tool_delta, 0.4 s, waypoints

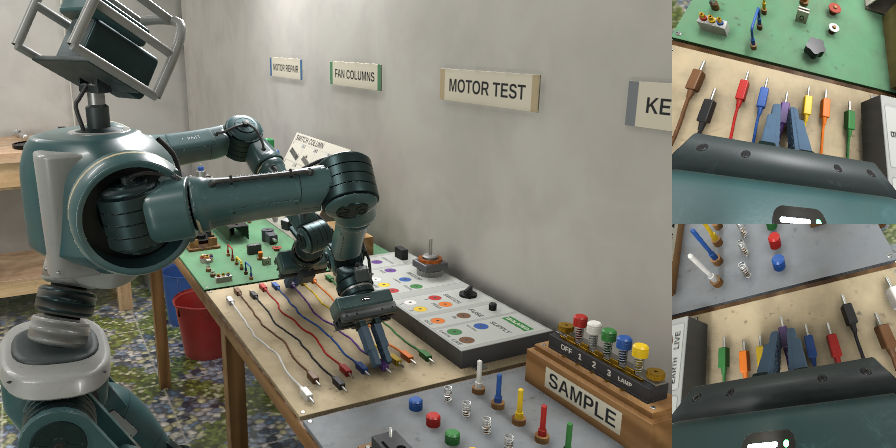R 73 550 1108, 30 71 -64, -91 0 -42, 11. L -109 550 1514, -29 71 65, 91 0 41, 11. Base. Camera 572, 0 26 96, 100 1 0

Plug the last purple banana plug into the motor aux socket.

R540489440500461515489 L553510453500465465490 B500500500
